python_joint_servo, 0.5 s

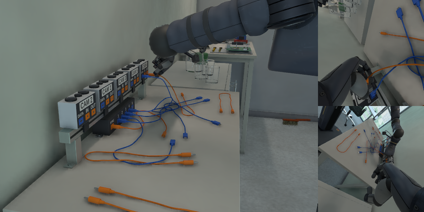R joints 76 53 -69 41 119 -94 -123, 592 -454 166, 30 9 -95, -26 97 2, 16, tips 17 25 106, 17 69 107, 6 43 74, -10 40 66, -22 39 60. L joints 71 2 -84 75 33 -67 -5, 627 -83 108, 52 42 -74, -38 89 24, 0, tips 17 -37 106, 20 -54 108, 7 -45 63, -10 -43 57, -22 -42 51. Torso joints 726. Base. Camera -99 980 397, 52 -79 -31, -83 -55 1
right.servo_j([1.323, 0.931, -1.212, 0.724, 2.075, -1.638, -2.143])
right.gripper.move(0.016)
right.move_thumb(0.017, 0.025, 0.106)
right.move_index(0.017, 0.069, 0.107)
right.move_middle(0.006, 0.043, 0.074)
right.move_ring(-0.010, 0.040, 0.066)
right.move_little(-0.022, 0.039, 0.060)
left.servo_j([1.232, 0.041, -1.472, 1.308, 0.581, -1.163, -0.090])
left.gripper.move(0.000)
left.move_thumb(0.017, -0.037, 0.106)
left.move_index(0.020, -0.054, 0.108)
left.move_middle(0.007, -0.045, 0.063)
left.move_ring(-0.010, -0.043, 0.057)
left.move_little(-0.022, -0.042, 0.051)
torso.move(0.726)
base.move(0.000, 0.000, 0.000)

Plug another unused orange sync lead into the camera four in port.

right.servo_j([1.324, 0.927, -1.212, 0.719, 2.074, -1.639, -2.144])
right.move_middle(0.006, 0.044, 0.074)
right.move_ring(-0.010, 0.041, 0.065)
left.servo_j([1.237, 0.044, -1.462, 1.261, 0.601, -1.128, -0.131])
left.move_thumb(0.018, -0.044, 0.103)
left.move_index(0.021, -0.047, 0.104)
left.move_ring(-0.010, -0.044, 0.056)
left.move_little(-0.021, -0.042, 0.051)
